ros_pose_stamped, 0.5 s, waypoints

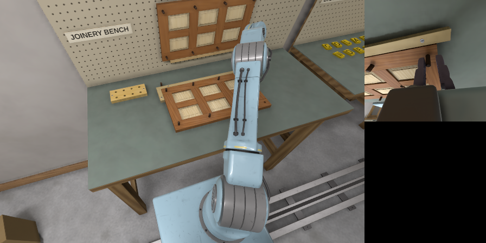R 643 -382 45, 0 1 -100, 0 -100 -1, 20. Base. Camera 10 161 633, 56 -19 -81, -31 -95 0
pose: {position: {x: 0.6427, y: -0.3824, z: 0.0451}, orientation: {x: -1.000, y: 0.000, z: 0.002, w: 0.004}}
gripper: {position: 0.0202}
base: {forward: 0.0000, left: 0.0000, turn_left: 0.000}

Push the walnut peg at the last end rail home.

pose: {position: {x: 0.6411, y: -0.3906, z: 0.0516}, orientation: {x: -1.000, y: -0.001, z: 0.001, w: 0.004}}
base: {forward: 0.0000, left: 0.0002, turn_left: 0.001}
